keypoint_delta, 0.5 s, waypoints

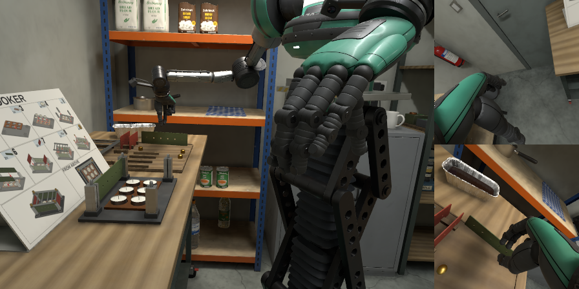R -223 216 1224, 1 100 5, 1 -5 100, 16, tips 15 31 124, 24 62 125, 7 62 125, -10 40 66, -21 39 60. L 114 78 303, 1 100 -1, 88 0 48, 96, tips 15 12 123, 21 -106 124, 4 -106 125, -13 -107 122, -28 -104 102. Base. Camera 1191, 1 24 97, 100 -3 0

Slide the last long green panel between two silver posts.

R502524546497501497508500505t500500500i500500500m500500500r500500499l500500500 L500500499498501503499501501 B500499500
